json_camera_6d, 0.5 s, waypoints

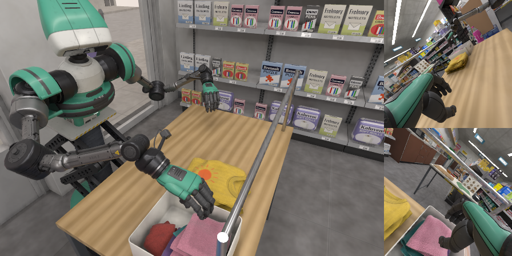R 14 203 600, 27 86 43, 88 -4 -48, 44, tips 14 17 124, 21 76 126, 4 76 126, -13 77 122, -27 79 110. L 80 -95 1149, 6 99 16, -11 -15 98, 32, tips 15 -23 125, 21 -70 126, 4 -71 125, -12 -71 122, -28 -73 109. Base. Camera 666, -2 -84 -55
{"right": {"position": [0.014, 0.203, 0.600], "rotation": [0.394, -0.508, 0.766, 0.879, -0.035, -0.475], "gripper": 0.044, "thumb": [0.014, 0.017, 0.124], "index": [0.021, 0.076, 0.126], "middle": [0.004, 0.076, 0.126], "ring": [-0.013, 0.077, 0.122], "little": [-0.027, 0.079, 0.110]}, "left": {"position": [0.080, -0.095, 1.149], "rotation": [-0.992, 0.073, -0.103, -0.113, -0.149, 0.982], "gripper": 0.032, "thumb": [0.015, -0.023, 0.125], "index": [0.021, -0.070, 0.126], "middle": [0.004, -0.071, 0.125], "ring": [-0.012, -0.071, 0.122], "little": [-0.028, -0.073, 0.109]}, "base": [0.000, 0.000, 0.000]}

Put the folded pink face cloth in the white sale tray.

{"right": {"position": [-0.020, 0.168, 0.612], "rotation": [0.394, -0.510, 0.765, 0.905, 0.068, -0.421], "gripper": 0.048, "thumb": [0.015, 0.016, 0.124], "index": [0.021, 0.078, 0.126], "middle": [0.004, 0.078, 0.126], "ring": [-0.013, 0.078, 0.122], "little": [-0.028, 0.080, 0.110]}, "left": {"position": [0.080, -0.096, 1.149], "rotation": [-0.992, 0.074, -0.103, -0.113, -0.149, 0.982], "gripper": 0.032, "thumb": [0.015, -0.023, 0.125], "index": [0.021, -0.070, 0.126], "middle": [0.004, -0.071, 0.125], "ring": [-0.012, -0.071, 0.122], "little": [-0.028, -0.073, 0.109]}, "base": [0.000, 0.000, 0.000]}
